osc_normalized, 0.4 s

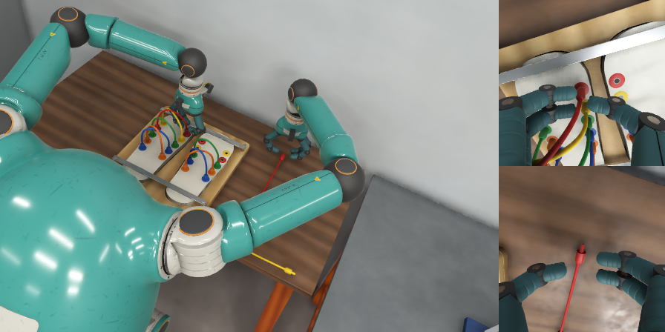R 593 -251 806, -1 -2 -100, 30 -95 1, 32, tips 0 -26 129, 12 24 130, -12 24 131. L 499 22 834, 0 1 -100, -32 -95 -1, 11, tips 0 15 129, 12 -14 131, -12 -13 131. Base. Camera -280 -398 1752, 62 17 -76, 43 -89 15

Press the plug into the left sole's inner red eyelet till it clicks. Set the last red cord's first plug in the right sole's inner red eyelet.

[0.014, 0.011, -0.044, 0.000, 0.000, 0.000, 0.62, 0.000, 0.043, 0.000, 0.000, -0.028, 0.000, 0.000, -0.032, 0.001, 0.001, 0.004, 0.003, 0.080, -0.036, -0.001, 0.93, 0.000, -0.031, -0.002, 0.000, 0.030, -0.002, 0.000, 0.034, -0.001, 0.000, 0.000, 0.000]
